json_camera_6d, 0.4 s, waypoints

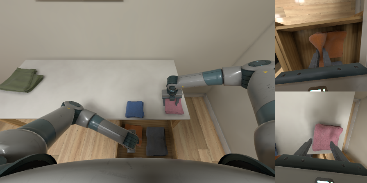R 254 97 843, 17 57 80, 98 -4 -18, 80. L -37 371 798, 0 44 90, 1 -90 44, 14. Base. Head 0 55. Camera 1629, 0 -57 -82
{"right": {"position": [0.254, 0.097, 0.843], "rotation": [0.072, -0.821, 0.567, 0.982, -0.041, -0.185], "gripper": 0.080}, "left": {"position": [-0.037, 0.371, 0.798], "rotation": [-1.000, -0.005, 0.003, 0.006, -0.897, 0.443], "gripper": 0.014}, "base": [0.000, 0.000, 0.000], "head": [0.000, 0.960]}

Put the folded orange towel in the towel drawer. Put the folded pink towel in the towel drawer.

{"right": {"position": [0.254, 0.097, 0.843], "rotation": [0.072, -0.821, 0.567, 0.982, -0.041, -0.185], "gripper": 0.080}, "left": {"position": [-0.037, 0.392, 0.800], "rotation": [-1.000, 0.001, 0.004, 0.001, -0.893, 0.451], "gripper": 0.008}, "base": [0.000, 0.000, 0.000], "head": [0.000, 0.959]}
